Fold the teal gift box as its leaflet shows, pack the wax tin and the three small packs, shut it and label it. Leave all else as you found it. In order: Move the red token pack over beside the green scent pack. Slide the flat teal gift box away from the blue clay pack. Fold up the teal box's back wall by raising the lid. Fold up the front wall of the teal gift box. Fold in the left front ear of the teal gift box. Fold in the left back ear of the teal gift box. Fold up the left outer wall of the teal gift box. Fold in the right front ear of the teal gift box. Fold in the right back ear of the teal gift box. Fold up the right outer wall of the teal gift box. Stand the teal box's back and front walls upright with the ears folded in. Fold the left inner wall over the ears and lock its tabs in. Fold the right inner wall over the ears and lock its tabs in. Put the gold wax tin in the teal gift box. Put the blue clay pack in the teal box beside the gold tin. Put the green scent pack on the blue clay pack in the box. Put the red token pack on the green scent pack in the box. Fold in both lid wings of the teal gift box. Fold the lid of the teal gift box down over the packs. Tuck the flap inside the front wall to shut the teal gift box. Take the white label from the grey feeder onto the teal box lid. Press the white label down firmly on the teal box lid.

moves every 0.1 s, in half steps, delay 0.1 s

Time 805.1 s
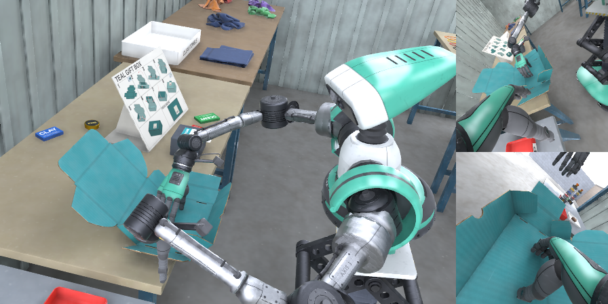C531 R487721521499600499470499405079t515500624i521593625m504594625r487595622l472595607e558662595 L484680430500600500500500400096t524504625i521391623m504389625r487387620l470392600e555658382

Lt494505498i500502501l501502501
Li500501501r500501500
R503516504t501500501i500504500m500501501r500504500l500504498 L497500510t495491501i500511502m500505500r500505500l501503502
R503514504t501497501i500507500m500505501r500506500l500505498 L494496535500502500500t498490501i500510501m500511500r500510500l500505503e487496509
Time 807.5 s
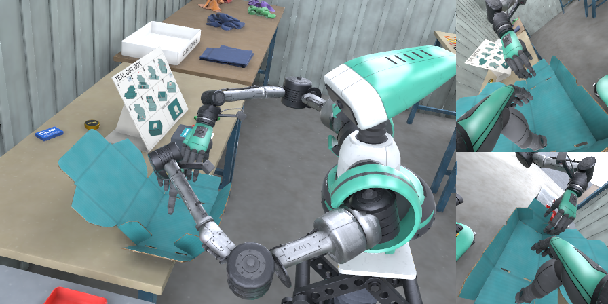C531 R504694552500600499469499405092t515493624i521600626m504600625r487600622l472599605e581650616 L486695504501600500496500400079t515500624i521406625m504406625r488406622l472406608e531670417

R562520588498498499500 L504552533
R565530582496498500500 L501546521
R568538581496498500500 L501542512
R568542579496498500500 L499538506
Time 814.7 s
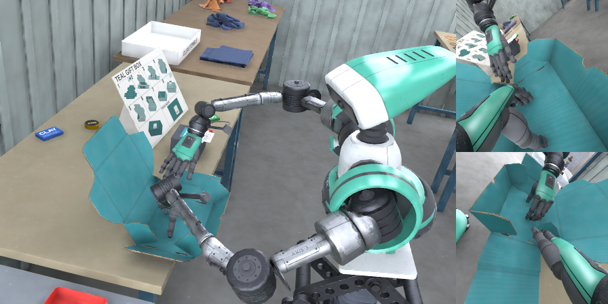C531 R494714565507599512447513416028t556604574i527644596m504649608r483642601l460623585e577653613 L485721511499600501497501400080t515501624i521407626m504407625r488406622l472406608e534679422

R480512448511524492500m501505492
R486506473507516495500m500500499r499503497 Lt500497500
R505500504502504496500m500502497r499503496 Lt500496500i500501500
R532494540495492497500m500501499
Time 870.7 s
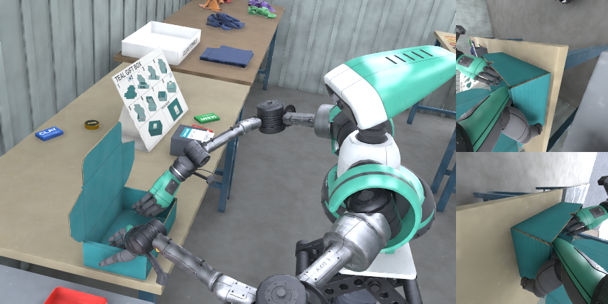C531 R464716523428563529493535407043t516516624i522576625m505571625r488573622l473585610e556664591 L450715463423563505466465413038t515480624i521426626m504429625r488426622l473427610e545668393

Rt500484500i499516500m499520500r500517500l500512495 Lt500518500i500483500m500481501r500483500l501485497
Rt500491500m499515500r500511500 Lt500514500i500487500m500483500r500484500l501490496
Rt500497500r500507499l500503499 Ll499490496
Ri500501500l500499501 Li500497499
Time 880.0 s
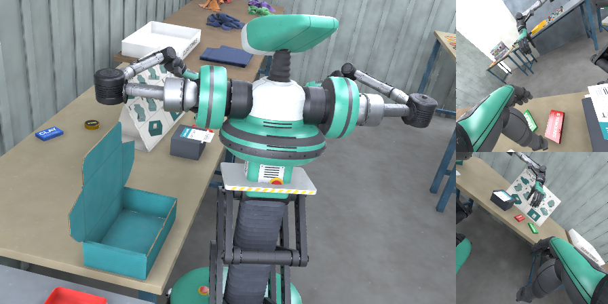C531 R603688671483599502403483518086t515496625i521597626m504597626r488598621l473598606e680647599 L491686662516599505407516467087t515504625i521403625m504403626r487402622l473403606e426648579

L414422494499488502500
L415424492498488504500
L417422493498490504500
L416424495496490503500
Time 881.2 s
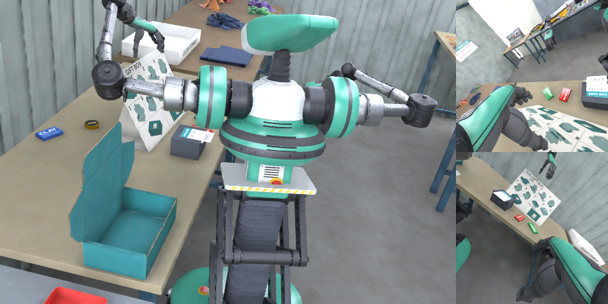C531 R603688671483599503403483518086t515496625i521597626m504597626r488598621l473598606e680647599 L441642658510599506416512447088t515504625i521402625m504401626r487401622l473403606e426643577

L416480486496488505500
L417502484496486505500
L416520482497486505500
L415528479497484505500
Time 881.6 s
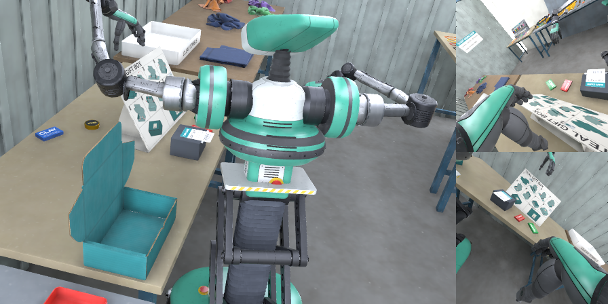C531 R603688671483599503403483518086t515496625i521597626m504597626r488598621l473598606e680647599 L422640655507600504422508438088t515504625i521402625m504401626r487401622l473403606e426643581

L416532477497484505500
L416534477497484505500
L416534477497486505500
L416532477497486505500
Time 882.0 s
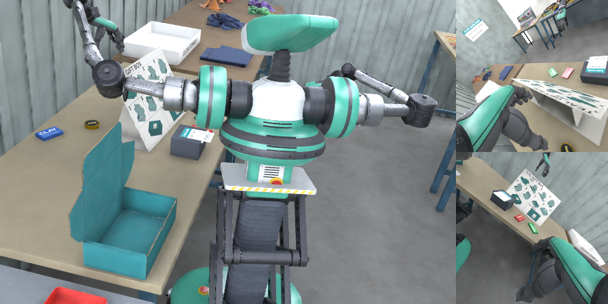C531 R603688671483599503403483518086t515496625i521597626m504597626r488598621l473598606e680647599 L407646651504600503428505430088t515504625i521402625m504401626r487401622l473403606e426643579

L417532478497486505500
L421530480497486505500
L449520487498490504500
hold
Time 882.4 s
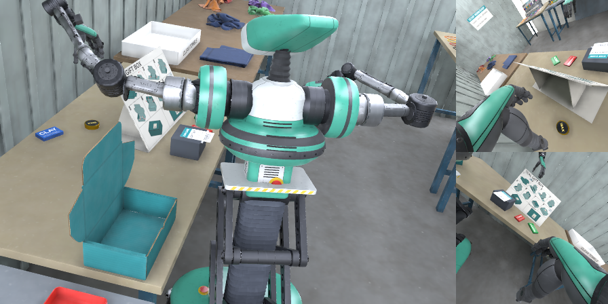C531 R602688671483599503403483518086t515496625i521597626m504597626r488598621l473598606e680647599 L390652646502600502435502424088t515504625i521402625m504401626r487401622l472403606e426643581

hold
hold
hold
hold
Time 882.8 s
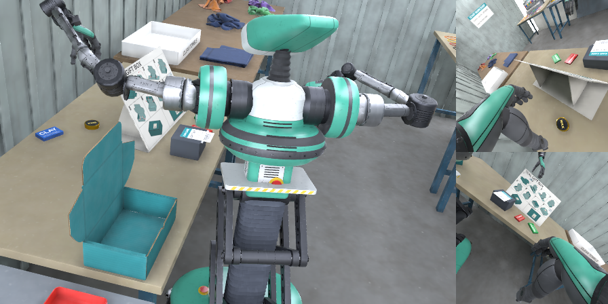C531 R603688671483599503403483518086t515496625i521597626m504597626r488598621l473598606e680647599 L389653646501600502436502423088t515504625i521402625m504401626r487401622l472403606e426643582

L498498499
hold
hold
hold
L504528502
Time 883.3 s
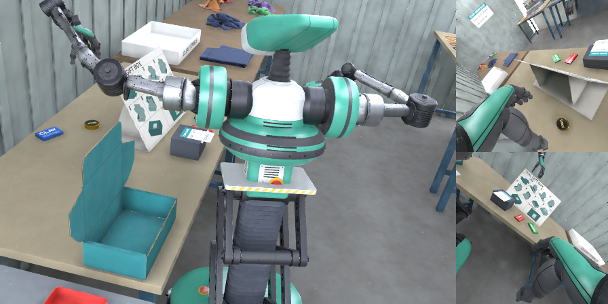C531 R603688671483599503403483518086t515496625i521597626m504597626r488598621l473598606e680647599 L389652646501600502436502423088t515504625i521402625m504401626r487401622l472403606e426643582

L505556504
L503574504
L503574504501502498500
L505574504
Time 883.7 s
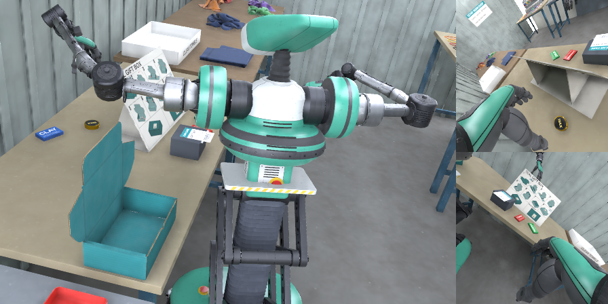C531 R602688671483599503403483518086t515496625i521597626m504597626r488598621l473598606e680647600 L390663647501600501436501423088t515504625i521402625m504401626r487401622l472403606e426643576

L505572504
L505572504500500500500
L503572504
L503574504500502500500
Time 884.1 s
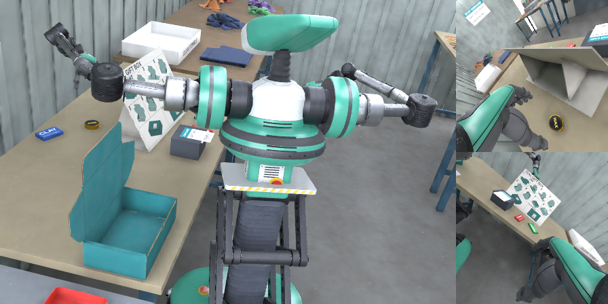C531 R603688671483599502403483518086t515496625i521597626m504597626r488598621l473598606e680647599 L391678648501600501435502424088t515504625i521402625m504401626r487401622l472403606e426642570

L503574504
L505572504
L505570504
L505572504
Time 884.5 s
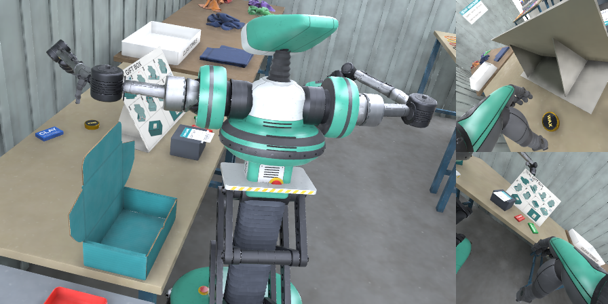C531 R602688671483599503403483518086t515496625i521597626m504597626r488598621l473598606e680647599 L391693649501600501435502424088t515504625i521402625m504401626r487401622l472403606e426642570

L505572504500502500500
L505572504
L505566504
L501544503
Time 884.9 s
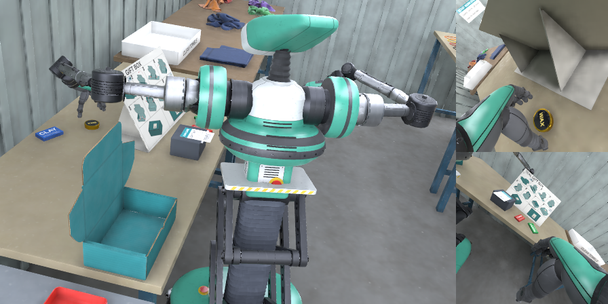C531 R602688671483599503403483518086t515496625i521597626m504597626r488598621l473598606e680647599 L392708650501600501434502425088t515504625i521402625m504401626r487401622l472403606e426645572

hold
hold
hold
hold
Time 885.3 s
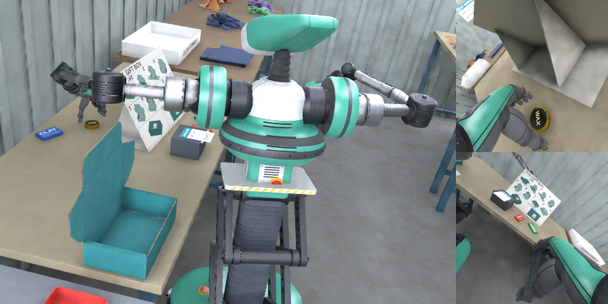C531 R603688671483599503403483518086t515496625i521597626m504597626r488598621l473598606e680647599 L392712650501600501434502425088t515504625i521402625m504401626r487401622l472403606e426647573

L502518505t500498500i500503500m500502500r500501500l500503501
L501538512t500496500i500505500m500504500r500504500l500505502
L502550510t500496500i500505500m500504500l500505502
L500544504t500496500i500505500m500504500r500504500l499506501
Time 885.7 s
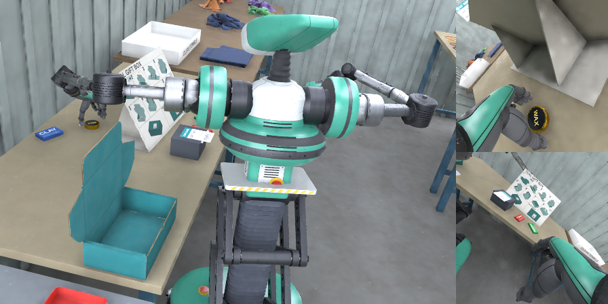C531 R603688671483599503403483518086t515496625i521597626m504597626r488598621l473598606e680647599 L392717651501600501434502425082t515502625i521406625m504404626r487404622l473409609e426648574

L500526500t500496500i500505500m500505500r500504500l499504500
Lt500496500i500505500l500503500
Lt500496500i500505500m500505500r500504500l500499499
L500506500t500495500i500505500m500505500r500504500l499497498
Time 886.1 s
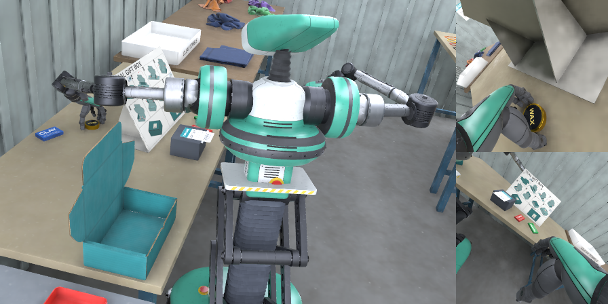C531 R603688671483599503403483518086t515496625i521597626m504597626r488598621l473598606e680647599 L392721652501600501434502425074t515499624i521412625m504408625r488408622l474418611e426651576

Li500505500m500505500r500504500l499496498
L500504500t500494500i500505500m500505500r500504500l499492498
Lt500494500i500505500m500505500r500504500
Lt500494500i500505500m500505500r500504500
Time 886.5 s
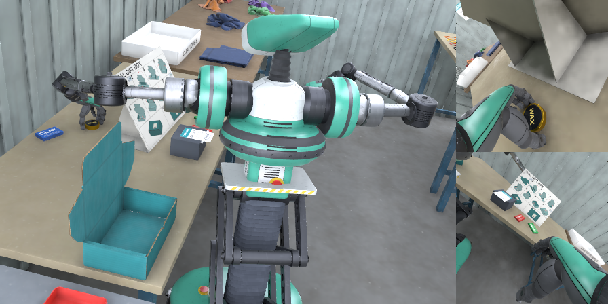C531 R603688671483599503403483518086t515496625i521597626m504597626r488598621l473598606e680647600 L392721652501600501434501425067t515497624i521418625m504412625r488413622l473414610e426651576

Lt500494500i500505500m500505500r500504500
Lt500494500i500505500m500505500r500505500
Lt500493500i500505500m500505500r500505500
Li500505500m500505500r500505500
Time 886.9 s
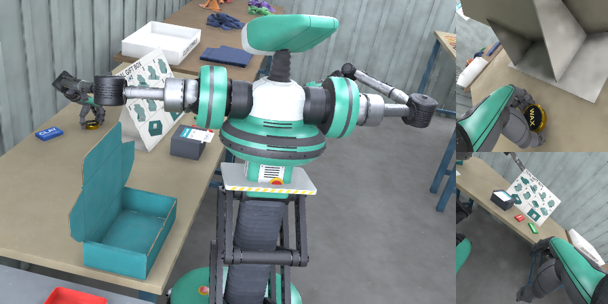C531 R603688671483599503403483518086t515496625i521597626m504597626r488598621l473598606e680647600 L392721652501600501434501425058t515493624i521423625m504419625r488419622l473410609e426651576

Lt500494500i500505500m500505500r500505500
Lt500499500i501500500m500505500r500505500
Lm500505500r500506500
Lt500497500i500502499m501500500r500505500
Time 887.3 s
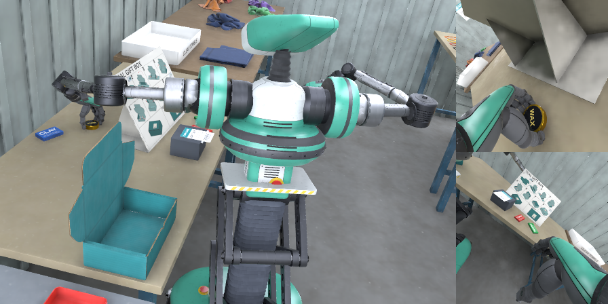C531 R603688671483599503403483518086t515496625i521597626m504597626r488598621l473598606e680647599 L392721652501600501434502425054t515492624i521423626m504423625r488424622l473410609e426651576

Lt500492500i500505499
L501502498t501486499i499507499m500501499
Lt501484499i500507499m500503499
L500502500
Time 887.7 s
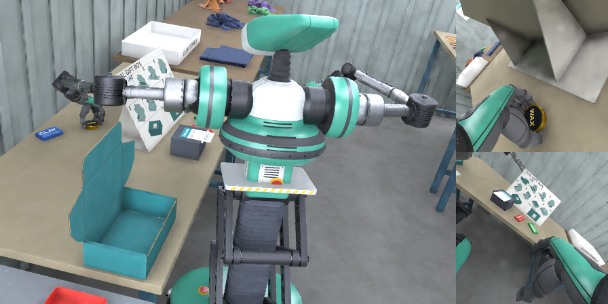C531 R603688671483599503403483518086t515496625i521597626m504597626r488598621l473598606e680647600 L392721651501600501434501425053t514491624i521424625m504423625r488429622l473410609e426651576

Li500508499m500504499r500501500
hold
L502498501
L502480501
L501454503503500499500
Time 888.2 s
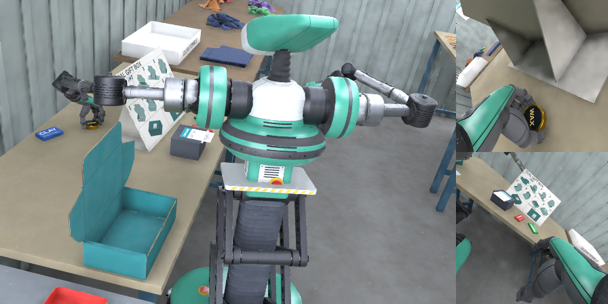C531 R602688671483599502403483518086t515496625i521597626m504597626r488598621l473598606e680648599 L392720652501600501434501425052t515490624i521424625m504423625r488429622l473410609e426650576

L499424502
L499408497
L499404488500498500500
L498406477501496498500
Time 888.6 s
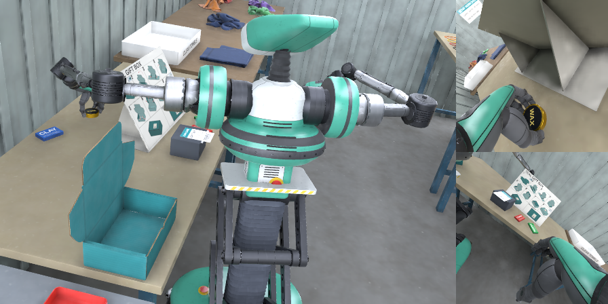C531 R603688671483599503403483518086t515496625i521597626m504597626r488598621l473598606e680647599 L392705651501600502434502425052t515490624i521424625m504423625r488429622l473410609e426646573

L497408461501494498500
L496410449501494498500
L496412443501494498500
L495412442501492498500
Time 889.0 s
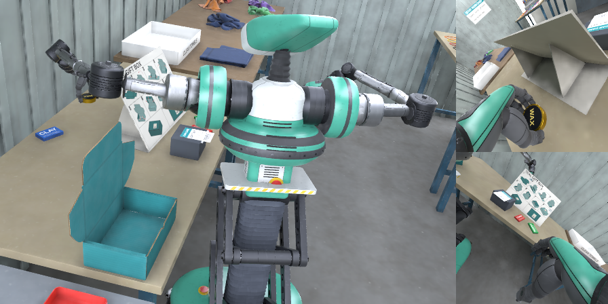C531 R602688671483599502403483518086t515496625i521597626m504597626r488598621l473598606e680647600 L392687643501600503437503422052t515490624i521424625m504423625r488429622l473410609e427637564

L495412442501492498500
L495412440501492498500
L495412440501492498500
L494412439501492498500
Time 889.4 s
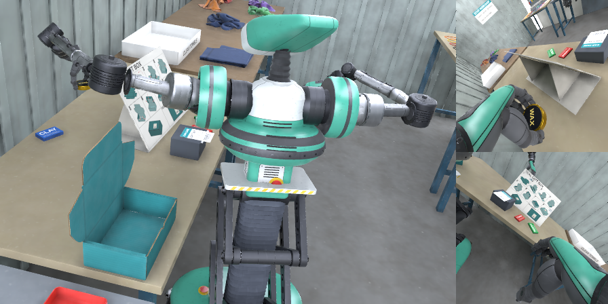C531 R602688671483599502403483518086t515496625i521597626m504597626r488598621l473598606e680647600 L391667630502600504442505418052t515490624i521424625m504423625r488429622l473410609e431627552

L495414442501492498500
L495414442501492498500
L495412442501494498500
L494418444501494498500
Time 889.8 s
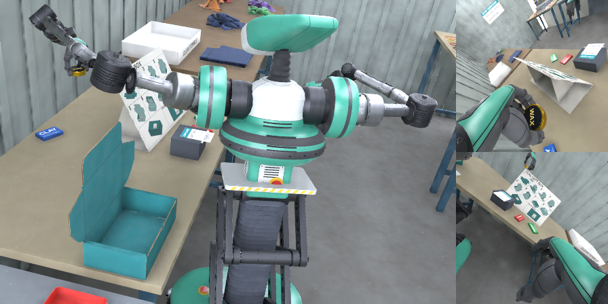C531 R602688671483599502403483518086t515496625i521597626m504597626r488598621l473598606e680647600 L390652619503600505446506416052t515490624i521424625m504423625r488429622l473410609e434624547

L498448463498496499500t502486499i499509499m500504500
L500480487
hold
L499500502500500500500
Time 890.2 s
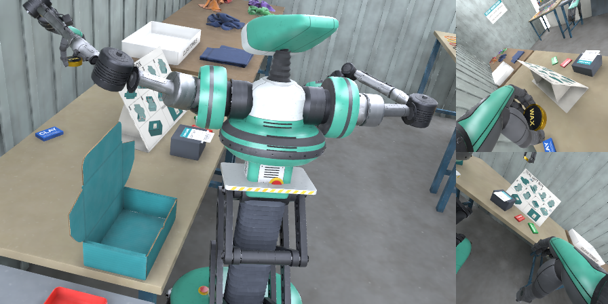C531 R603688671483599503403483518086t515496625i521597626m504597626r488598621l473598606e680647599 L389642613503600505448506415052t516490624i521424625m504423625r488429622l473410609e435621545

hold
B499497502
B496491505
B493484508
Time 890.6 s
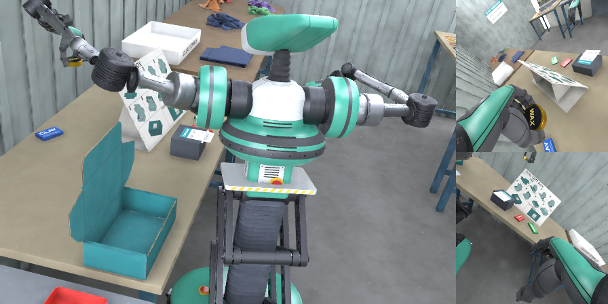C531 R602688671483599502403483518086t515496625i521597626m504597626r488598621l473598606e681647600 L389643612503600505449506414052t516490624i521424625m504423625r488429622l473410609e436621545

B491477511
B489470515
B486465518
B484460520
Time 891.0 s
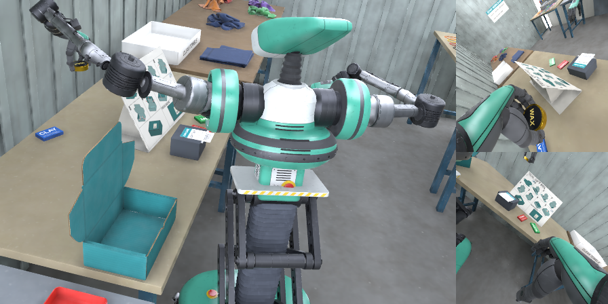C531 R610688670483599502402483514086t515496625i521597626m504597626r488598621l473598606e691647601 L400643602503600505452506412052t516490624i521424625m504423625r488429622l473410609e449621536

B482456522
B481452525
B480449526
B480447527
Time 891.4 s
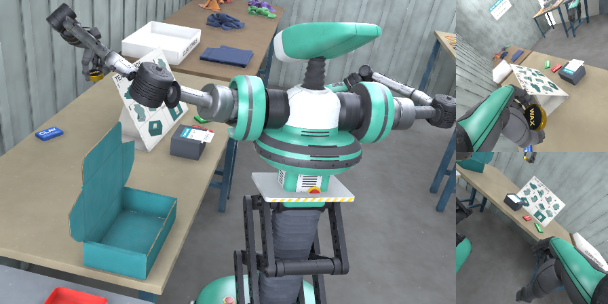C531 R623688667483599501402483507086t515496625i521597626m504597626r488598621l473598606e708647605 L417643585503600505458506409052t516490624i521424625m504423625r488429622l473410609e471621523

B479446527
B479446527
Lt500486499m501505499 B479447527
B480448526
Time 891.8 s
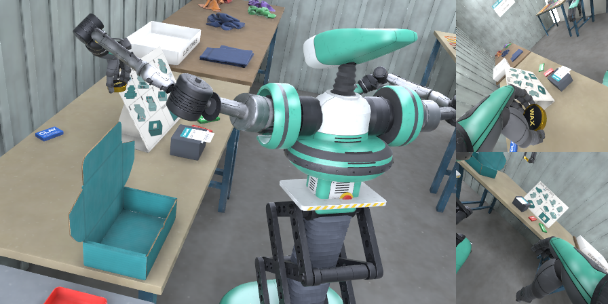C531 R637688665483599499401483499086t515496625i521597626m504597626r488598621l473598606e727647610 L439642568502600506465506406052t516490624i521424625m504423625r488429622l473410609e497621510

B481451525
B483455523
B485460521
B486464518
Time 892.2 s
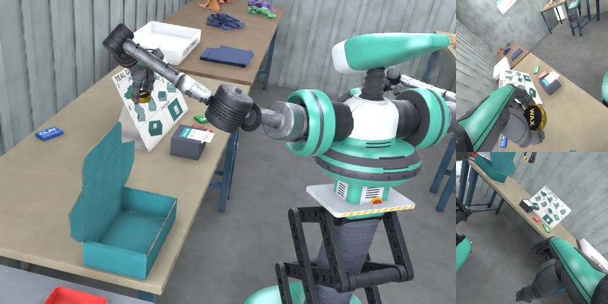C531 R650688665483599498402483493086t515496625i521597626m504597626r488598621l473598606e743647616 L458642555501600506472506404052t515490624i521424625m504423625r488429622l473410609e519621501

B488470515
B490476512
B493483509
B495489506
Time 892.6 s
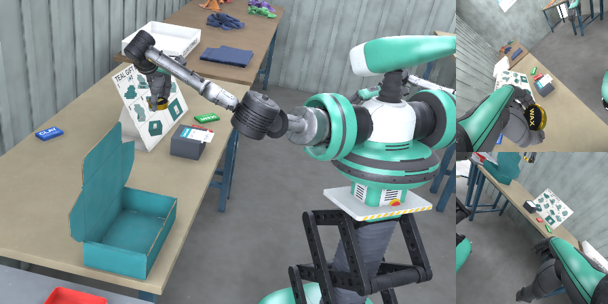C531 R657688665483598498402483489086t515496625i521597626m504597626r488598621l473598606e751647619 L470642548501600506475506403052t515490624i521424625m504423625r488429622l473410609e532621497

B498497505
B499506513
B498517530
L493504497 B495525548
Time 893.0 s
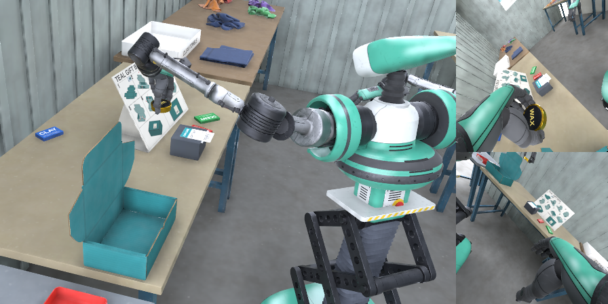C531 R651688665483598497403482485086t515496625i521597626m504597626r488598621l473598606e747647622 L469642540501600505479505402052t515490624i521424625m504423625r488429622l473410609e533621491

B493531560
B492533564
B493532561
B495526550
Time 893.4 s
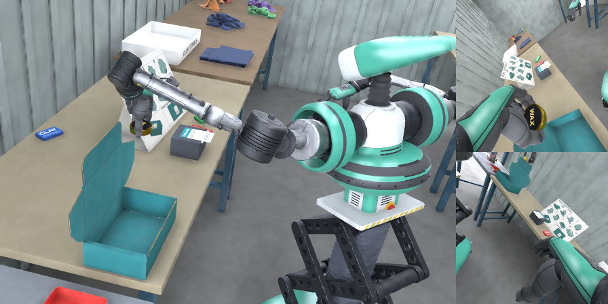C531 R619688656484599494407483469086t515496625i521597626m504597626r488598621l473598606e722647631 L460643501500600506496506400052t515490624i521424625m504423625r488429622l473410609e534621465

B497517534
hold
hold
hold
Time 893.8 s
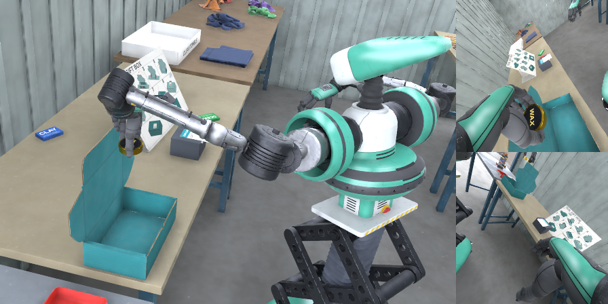C531 R608687651485599493409484463086t515496625i521597626m504597626r488598621l473598606e713648633 L460643487500600506502506400052t515490624i521424625m504423625r488429622l473410609e535621456

hold
hold
L496510494
L503544490500504500500
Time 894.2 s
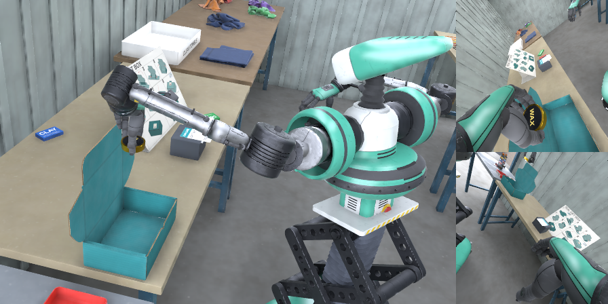C531 R609688652484599493409483463086t515496625i521597626m504597626r488598621l473598606e713647633 L460643488500600506502506400052t515490624i521424625m504423625r488429622l473410609e535622456

L508582484497508501500
L510604480497510501500
L507610477498510499500e511520485
L507612477498510499500
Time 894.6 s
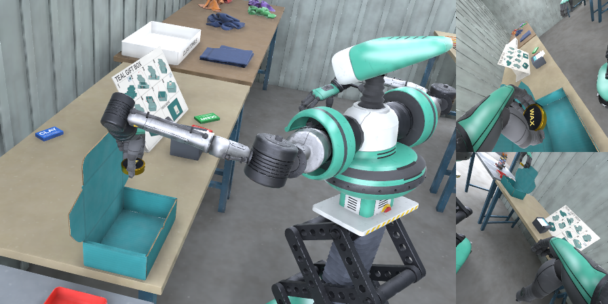C531 R609688652484599493409483463086t515496625i521597626m504597626r488598621l473598606e713647633 L461659485500600505497505400052t515490624i521424625m504423625r488429622l473410609e538625453

L507610477497510501500
L508608479497510501500
L504606482497510501500
L502602487498508499500
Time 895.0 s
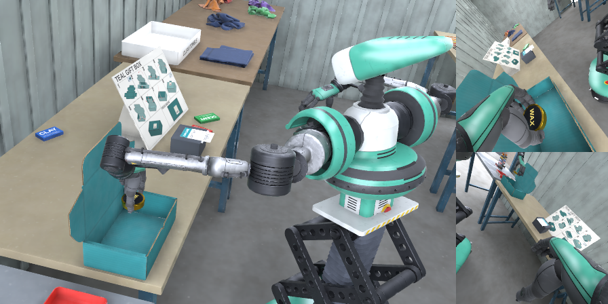C531 R609688652484599493409483463086t515496625i521597626m504597626r488598621l473598606e713647633 L463682481500600503490503401052t515490624i521424625m504423625r488429622l473410609e539630451

L497598492498504499500
L493596497
L493594501
L492590503
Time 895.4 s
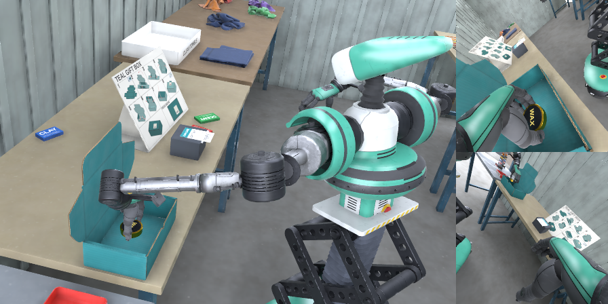C531 R609688652484599493409483463086t515496625i521597626m504597626r488598621l473598606e713647633 L462703479501600502487502401052t515490624i521424625m504423625r488429622l473410609e535635452

L493584501
L494566499
L498546499
L499522502
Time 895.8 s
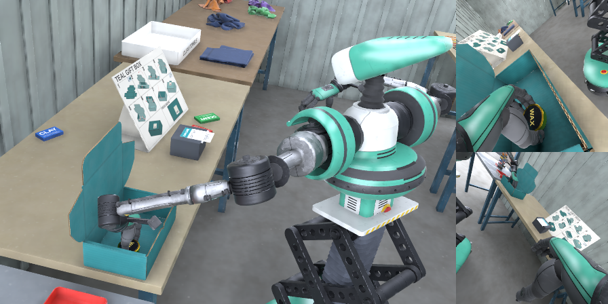C531 R609688652484599493409483463086t515496625i521597626m504597626r488598621l473598606e713647633 L460719479501600502487502401052t515490624i521424625m504423625r488429622l473410609e529641456

hold
hold
hold
Lt501489500i500506500m500504499
Lt500496500i500502500m500501500
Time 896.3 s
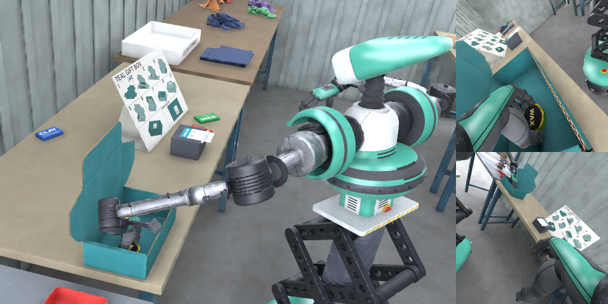C531 R609688652484599493409483463086t515496625i521597626m504597626r488598621l473598606e713647633 L460720480501600502487502401052t515490624i521424625m504423625r488429622l473410609e529641456

Lt500501500i500499500m500499500r500499500
Lt500501500m500499500r500498500l500499499
Lt500502500i500498500m500498500r500497500l500498499
Lt500503500i500498500m500498500r500497500l500497499
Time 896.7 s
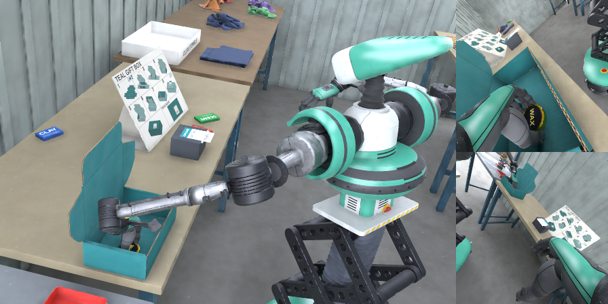C531 R609688652484599493409483463086t515496625i521597626m504597626r488598621l473598606e713647633 L460720480501600502487502401055t515491624i521422626m504421626r488428622l473411609e529641456

Lt500506500i500493500m500493500r500493500l499493498
Lt500512500i500487500m500488500r500486500l499488495
Lt500518499i500483500m500484500r500478500l500492496
Lt500517498m500487499r500483500l500493496
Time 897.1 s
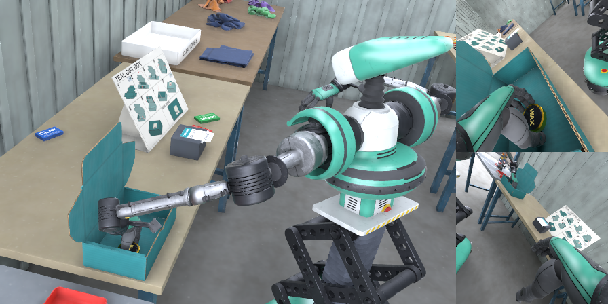C531 R609688652484599493409483463086t515496625i521597626m504597626r488598621l473598606e713647633 L460720480501600502487502401067t515497624i521415626m504415626r488421622l473405607e529641456

Lt500504499m500490499r500489499l499496498
Lt500495501m500496500l500499500
Lm500499500l500502501
L500498500t500496501m500501501l500502501
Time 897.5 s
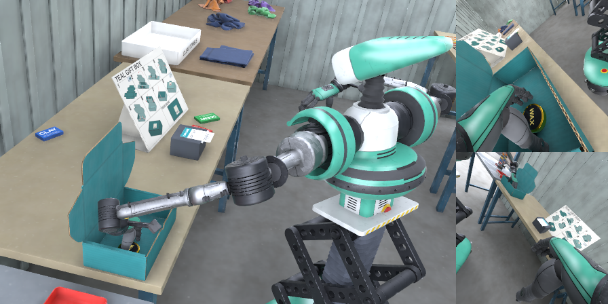C531 R609688652484599493409483463086t515496625i521597626m504597626r488598621l473598606e713647633 L460720480501600502487502401092t515508624i521403626m504401625r488403622l472398603e529641456

Lm500502500l500502501
Ll500502501
L500494500l500502501
L502478501500502500500
